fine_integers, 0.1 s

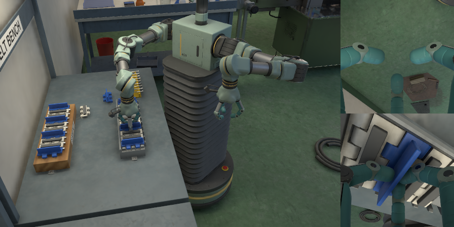R 580 37 63, -3 -4 -100, -59 -80 5, 4, tips 0 -13 132, 7 5 132, -6 6 131. L 360 419 192, 0 0 -100, -58 -81 -1, 36, tips 0 26 132, 23 -13 132, -22 -13 132. Base. Camera 1266 962 942, -59 -56 -58, -69 73 -1
57993,3664,6320,29387,-9663,-247,357,0,-1253,13235,662,538,13183,-622,551,13135,36048,41931,19186,-29862,9595,-31,3589,0,2589,13223,2255,-1303,13221,-2231,-1316,13244,0,0,0

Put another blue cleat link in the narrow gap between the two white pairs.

57981,3660,6345,29389,-9667,-252,0,0,-1153,13135,561,438,13083,-522,451,13035,36034,41905,19197,-29854,9591,-30,3580,0,2658,13216,2284,-1310,13235,-2186,-1346,13261,11,17,0
